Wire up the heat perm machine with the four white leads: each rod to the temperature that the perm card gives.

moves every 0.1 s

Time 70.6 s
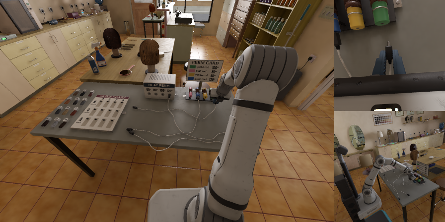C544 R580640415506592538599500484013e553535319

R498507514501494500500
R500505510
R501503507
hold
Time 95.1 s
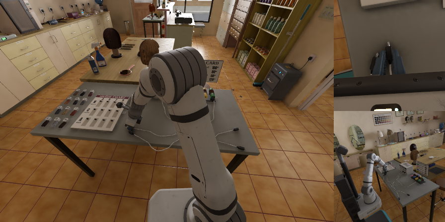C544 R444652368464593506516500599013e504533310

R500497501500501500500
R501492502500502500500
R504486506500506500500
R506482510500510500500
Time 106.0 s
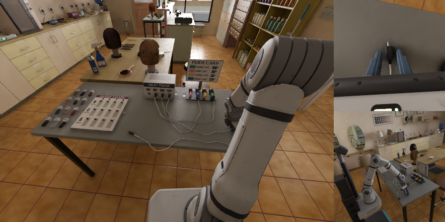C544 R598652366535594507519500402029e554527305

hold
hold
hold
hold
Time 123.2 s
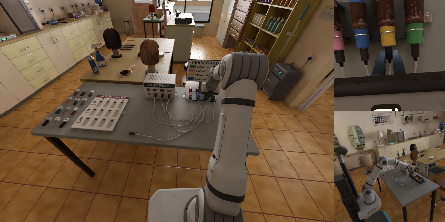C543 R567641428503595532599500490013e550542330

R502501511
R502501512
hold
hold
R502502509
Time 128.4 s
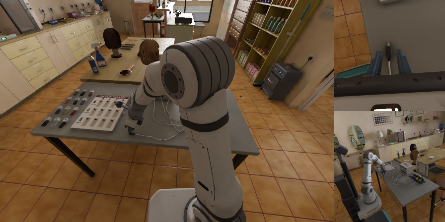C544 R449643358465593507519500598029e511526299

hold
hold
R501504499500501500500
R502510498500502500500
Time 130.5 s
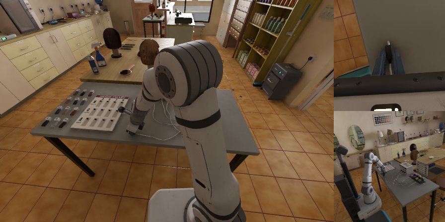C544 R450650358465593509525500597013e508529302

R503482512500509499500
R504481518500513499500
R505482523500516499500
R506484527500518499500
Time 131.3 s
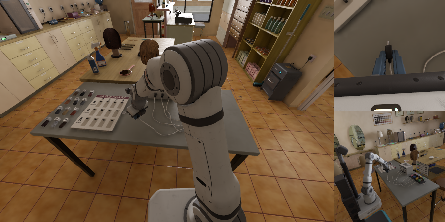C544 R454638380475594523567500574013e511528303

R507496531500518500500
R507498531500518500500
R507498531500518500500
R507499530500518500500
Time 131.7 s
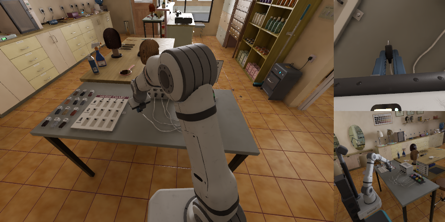C544 R457637393481594528584501554013e509532309

R507500531501519500500
R507501531501519500500
R507502530501518500500
R507502530501518500500
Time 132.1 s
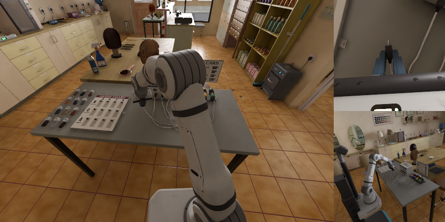C544 R460638406490594532596500529013e506537316

R507503531501518500500
R507504530501518500500
R506505530501518500500
R505505529502516500500
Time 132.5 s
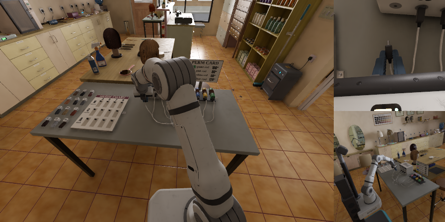C544 R462639418498594535600500506013e504544325

R505506528502514500500
R505506524501510500500
R504505520500506500500
R502503514
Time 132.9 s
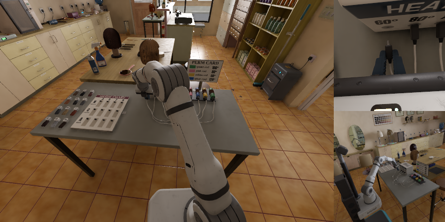C544 R464642428504593535600500490013e502551332

R501502508
R500500503501500500500
R500500501
hold
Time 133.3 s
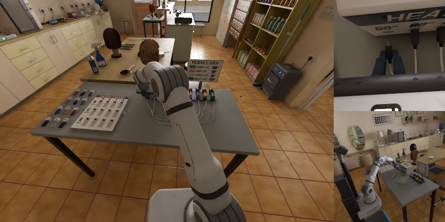C544 R464643431504593536599500490013e501553333

hold
R500499502
R501498505
R502498507
R502498508
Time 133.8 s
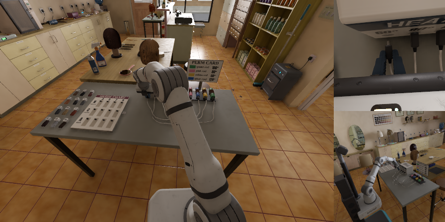C544 R465642432504593536599500490013e501554334

R501498508
R501499508
R501500508
R501500508
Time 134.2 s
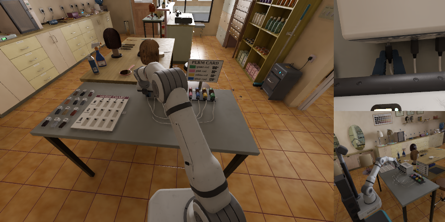C544 R465642436504593535599500490013e501556336

R501499509
R501499510
R501499509
R501499510
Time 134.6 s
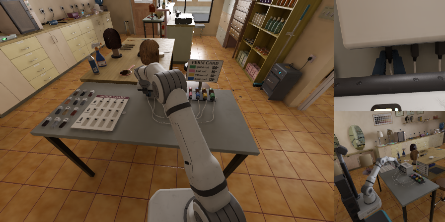C543 R465642437504594535599500489013e501558338

hold
hold
R501499507
R501499504
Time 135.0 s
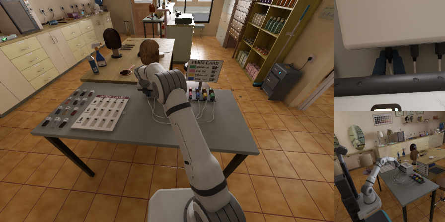C543 R465642437504594534599500490013e501558338

R500499502
R500499499
hold
hold
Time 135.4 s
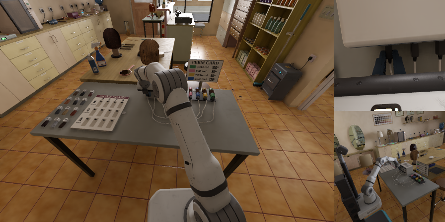C544 R465642437504593536599500490013e501557337

R500499499500500500516
hold
hold
hold
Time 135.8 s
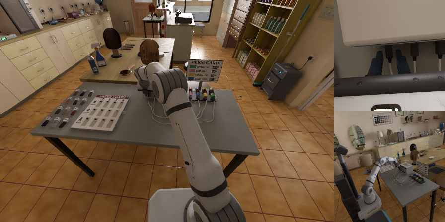C544 R465642437504593536599500490025e501557337

hold
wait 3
R500497498
R499493496
R499487492
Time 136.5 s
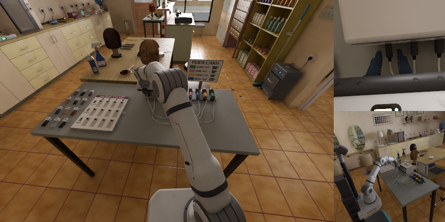C544 R465641436504593536599500490029e501556336

R499481488499500500540
R498474481499500500540
R497470476499500500540
R497467471499500500540
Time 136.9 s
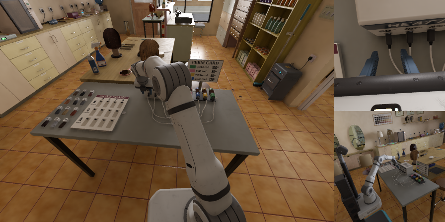C544 R464631428504594535599500490049e503548329

R497467469499500500533
R496468468499500500500
R496469468498500500500
R496473471
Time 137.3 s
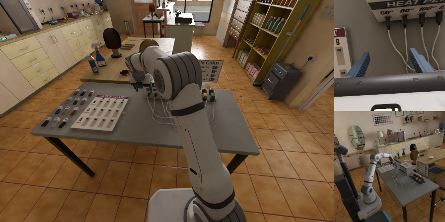C544 R463617415503594534600500490082e506538318

R497477475
R498484482
R499490489
R500497496499501500500
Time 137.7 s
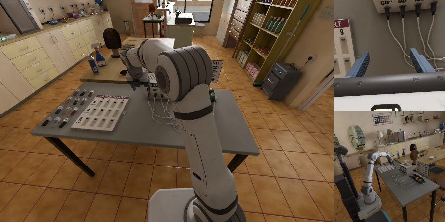C544 R462610407503594533599500490082e508533311

R500499499
hold
hold
hold
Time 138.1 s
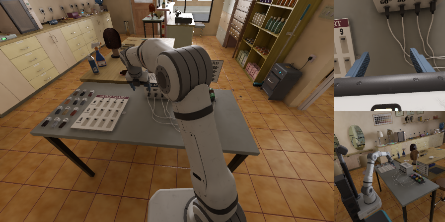C544 R462609406504595532599500489082e508533311

hold
hold
hold
hold
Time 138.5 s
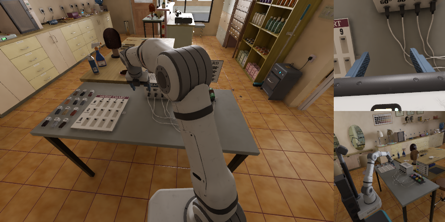C544 R462609406504595532599500489082e508533311

hold
hold
hold
hold
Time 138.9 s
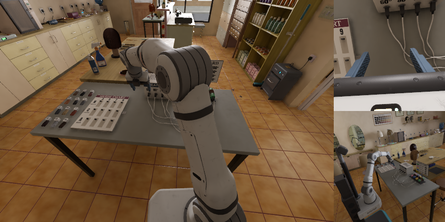C544 R462609406504595532599500489082e508533311

done
